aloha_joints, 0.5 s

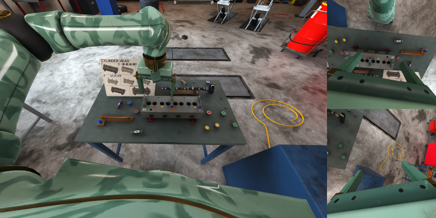R joints 80 41 -12 63 72 -136 -13, 564 -564 570, 47 -29 -84, 57 -62 53, 110. L joints 100 27 -93 106 133 -109 113, 403 84 400, 0 0 -100, 0 100 0, 110. Torso joints 532. Base. Camera 93 11 711, 59 9 -80, 15 -99 0
[1.748, 0.478, -1.617, 1.842, 2.321, -1.895, 1.968, 1.00, 1.388, 0.709, -0.211, 1.095, 1.253, -2.374, -0.234, 1.00, 0.532, 0.000, 0.000, 0.000]

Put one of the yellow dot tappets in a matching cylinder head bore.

[1.747, 0.478, -1.617, 1.842, 2.319, -1.894, 1.968, 1.00, 1.475, 0.844, -0.763, 0.991, 1.677, -2.234, -0.356, 1.00, 0.533, 0.000, 0.000, 0.000]
